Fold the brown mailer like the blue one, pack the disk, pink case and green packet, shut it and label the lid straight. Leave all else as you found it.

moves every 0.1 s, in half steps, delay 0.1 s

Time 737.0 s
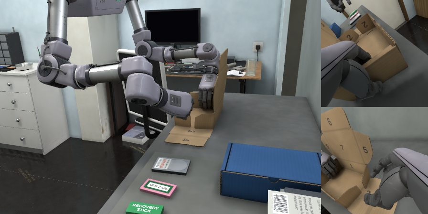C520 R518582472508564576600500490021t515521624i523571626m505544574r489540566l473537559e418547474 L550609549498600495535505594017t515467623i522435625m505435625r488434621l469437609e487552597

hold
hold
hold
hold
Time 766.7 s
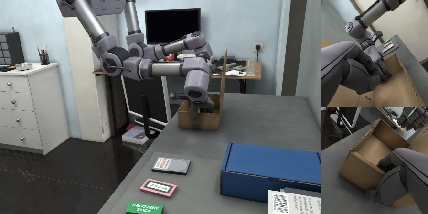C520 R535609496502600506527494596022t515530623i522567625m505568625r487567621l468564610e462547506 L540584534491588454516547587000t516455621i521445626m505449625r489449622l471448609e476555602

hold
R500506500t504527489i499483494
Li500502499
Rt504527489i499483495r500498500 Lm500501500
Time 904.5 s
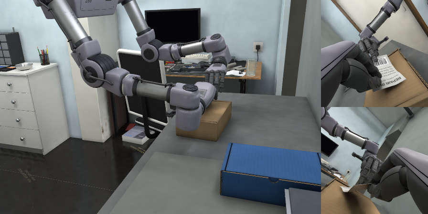C520 R542583496537553576523415548000t516539624i520548625m505544624r489545621l472548610e453547473 L550585516485587452534550580000t515459624i521449626m505450626r489449622l471448609e494551586

Rm500501500
Rt501506499i499492497
Rt501505499
Ri499491497
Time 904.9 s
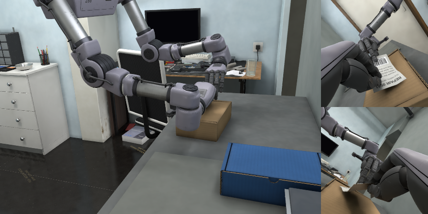C520 R542583496537553576523415548000t516540624i521549625m505545624r489545621l472548610e453547473 L550585516485587452534550580000t515459624i521449626m505450626r489449622l471448609e494551586

hold
hold
hold
Rt501504498i499492497
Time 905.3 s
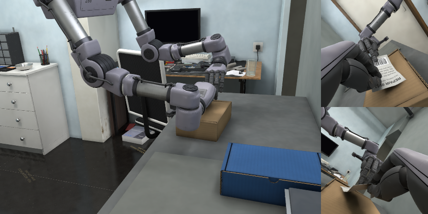C520 R542583496537553576523415548000t516539624i521549625m505545624r489545621l472548610e453547473 L550585516485587452534550580000t515459624i521449626m505450626r489449622l471448609e494551586

Rm500501501
hold
Rt501505499
hold
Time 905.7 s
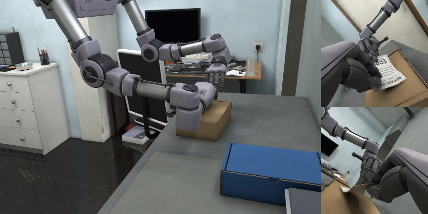C520 R542583496537553576523415548000t516539623i520548625m505544624r489545621l472548610e453547473 L550585516485587452534550580000t515459624i521449626m505450626r489449622l471448609e494551586

hold
hold
hold
hold
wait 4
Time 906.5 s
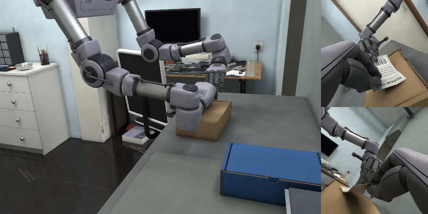C520 R542583496537553576523415548000t516539624i521548625m505544624r489545621l472548610e453547473 L550585516485587452534550580000t515459624i521449626m505450626r489449622l471448609e494551586

hold
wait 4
Rm500502501
hold
hold
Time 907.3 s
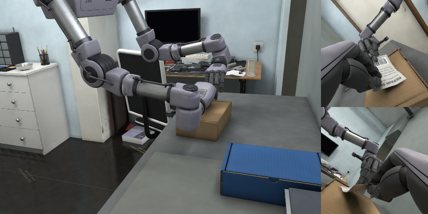C520 R542583496537553576523415548000t516539624i521548625m505545624r489545621l472548610e453547473 L550585516485587452534550580000t515459624i521449626m505450626r489449622l471448609e494551586

hold
hold
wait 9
Rt501506498m500503502
hold
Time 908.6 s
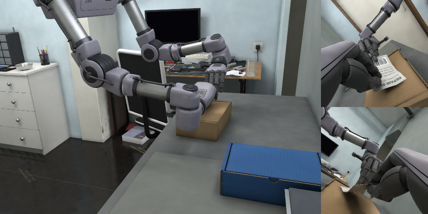C520 R542583496537553576523415548000t515539624i521549625m505545625r489545621l472548610e453547473 L550585516485587452534550580000t515459624i521449626m505450626r489449622l471448609e494551586

hold
hold
hold
hold
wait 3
